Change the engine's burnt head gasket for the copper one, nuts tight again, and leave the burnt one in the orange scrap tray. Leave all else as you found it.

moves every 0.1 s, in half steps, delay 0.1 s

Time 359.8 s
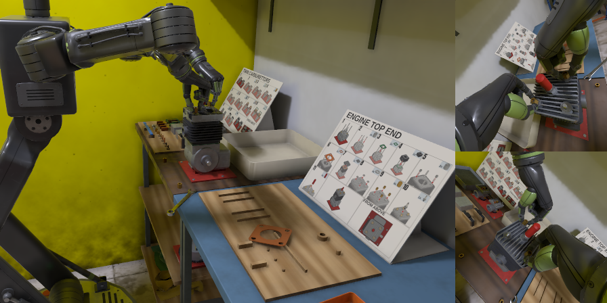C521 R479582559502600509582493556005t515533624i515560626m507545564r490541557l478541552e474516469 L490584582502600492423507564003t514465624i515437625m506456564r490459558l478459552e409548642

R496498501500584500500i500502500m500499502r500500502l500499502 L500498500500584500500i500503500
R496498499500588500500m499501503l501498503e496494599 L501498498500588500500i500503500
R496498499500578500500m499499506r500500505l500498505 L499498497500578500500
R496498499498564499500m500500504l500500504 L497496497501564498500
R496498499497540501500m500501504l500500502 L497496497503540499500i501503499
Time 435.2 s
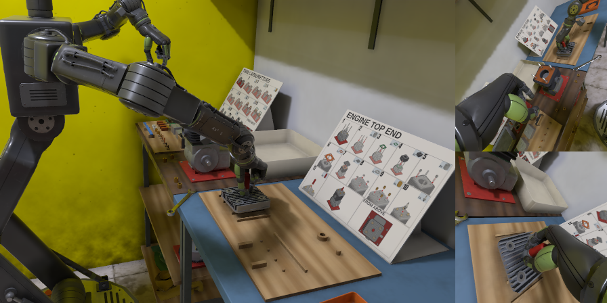C521 R520627504501600503544497590013t515533624i524559625m507562625r490540564l479539557e464543434 L445555590500600500403500524010t515471624i516435625m507456574r490459566l478461560e382529658

hold
Rr500500497l500500498
hold
Rt502516495r500501497l500500498
R498490499
R498474499r500501498l500501498
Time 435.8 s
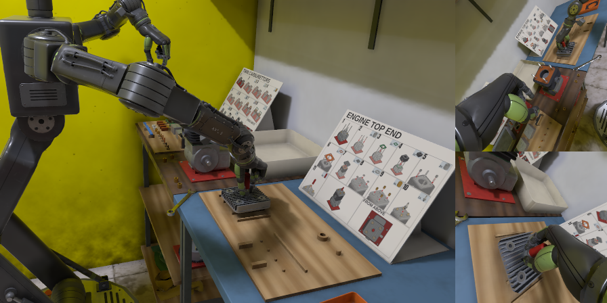C521 R520627504501600503544497590013t515533624i524559625m506562625r490541559l479540553e464543434 L445555590500600500403500524010t515471624i516435625m507456574r490459566l478461560e382529658

R497454501m500490496r500501498
R499434502t501518493i498492497m500489495
R497416501t501520492i498491496m500488494r499501499l500501499e494462487
R497406503t501521492r499501499e491460488
R497406503e490466488
